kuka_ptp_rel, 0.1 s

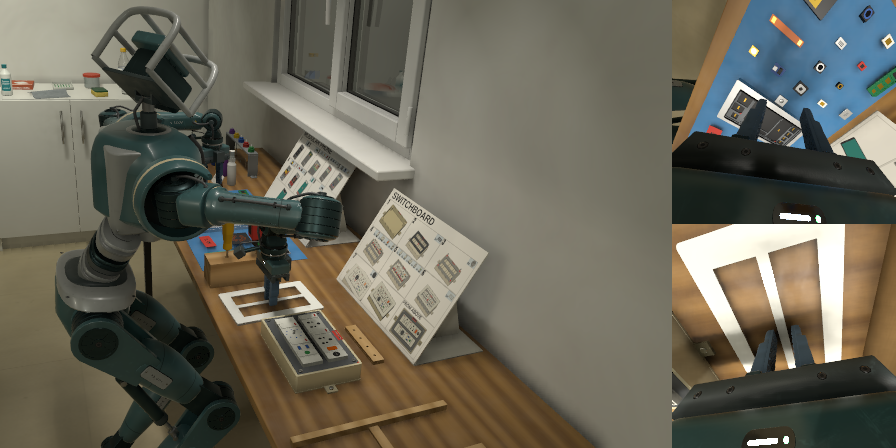R joints 98 44 -123 134 -105 66 -91, 294 -158 15, 0 0 -100, -4 100 0, 22. L joints 115 102 -111 120 -92 95 -47, 299 457 117, 0 0 -100, 91 41 0, 48. Torso joints 270. Base. Camera -203 -1465 814, 42 82 -38, 90 -42 9

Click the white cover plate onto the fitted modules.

R: PTP_REL {A1 -0.02, A2 0.14, A3 -0.08, A4 -0.11, A5 0.05, A6 -0.07, A7 -0.29}
R: GRIP(0.0)
